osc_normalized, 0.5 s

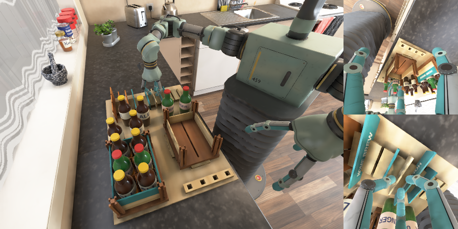R 371 -423 75, 0 0 -100, -92 40 0, 27, tips 0 -22 147, 18 11 147, -18 11 146. L 409 164 242, 3 -34 -94, 83 53 -17, 142, tips 0 82 147, 71 -41 147, -71 -40 147. Base. Camera 743 155 607, -45 -53 -72, -75 66 -2

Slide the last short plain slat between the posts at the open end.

[0.009, 0.007, -0.130, 0.000, 0.000, 0.000, 0.91, 0.000, 0.054, -0.002, -0.038, -0.021, 0.001, 0.038, -0.023, -0.002, 0.000, 0.000, 0.000, 0.000, 0.000, 0.000, -1.00, 0.000, 0.000, 0.000, 0.000, 0.000, 0.000, 0.000, 0.000, 0.000, 0.000, 0.000, 0.000]
